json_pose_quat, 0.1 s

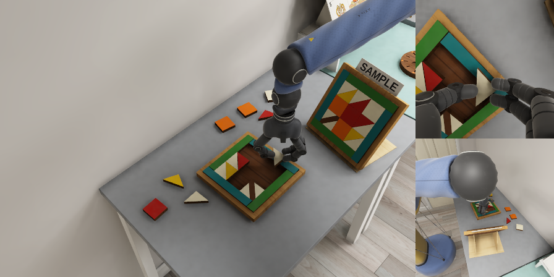R 678 -215 50, 1 0 -100, -72 -69 -1, 21, tips 0 -23 159, 15 20 160, -15 20 160. Base. Camera 203 461 1045, 52 -43 -74, -68 -73 -6
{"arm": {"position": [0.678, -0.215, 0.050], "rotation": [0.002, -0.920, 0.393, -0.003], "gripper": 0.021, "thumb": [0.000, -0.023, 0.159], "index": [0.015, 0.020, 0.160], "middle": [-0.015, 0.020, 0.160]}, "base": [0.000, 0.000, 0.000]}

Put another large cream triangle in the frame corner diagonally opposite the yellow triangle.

{"arm": {"position": [0.658, -0.196, 0.042], "rotation": [0.002, -0.926, 0.377, 0.002], "gripper": 0.006, "thumb": [0.000, -0.019, 0.158], "index": [0.015, 0.017, 0.159], "middle": [-0.015, 0.017, 0.159]}}
